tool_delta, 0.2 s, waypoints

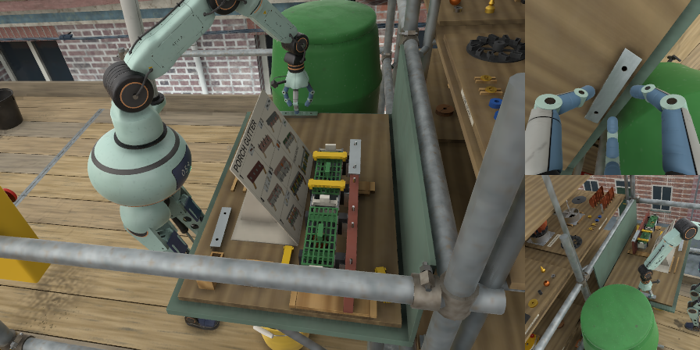R 51 818 1347, -1 100 -2, 18 2 98, 59, tips 0 -37 146, 33 19 147, -32 19 146. Base. Camera 879, -7 65 76, 99 11 0

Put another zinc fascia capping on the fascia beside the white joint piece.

R500499503500500500500t500500500i500500500m500500500 B500500500
